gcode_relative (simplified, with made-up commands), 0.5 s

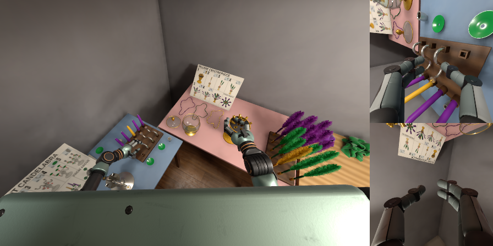R 451 -243 1177, 96 8 -25, -12 98 -17, 23, tips 0 -20 145, 12 20 147, -12 20 147. L 448 306 888, 60 -39 -70, -63 31 -71, 33, tips 0 29 146, 12 -22 147, -12 -22 147. Base. Camera 121 -1 1683, 54 -1 -84, -2 -100 0

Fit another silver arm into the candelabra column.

T1 G91 G1 X-0.3 Y-0.1 Z0.1 A0.0 B0.0 C0.0 S23.9
T2 G91 G1 X-0.5 Y0.3 Z-5.1 A0.5 B-0.2 C-0.9 S11.9
T2 M100 (thumb) 0.0 -9.7 -4.1
T2 M100 (index) 0.0 9.5 -3.2
T2 M100 (middle) 0.0 9.5 -3.2
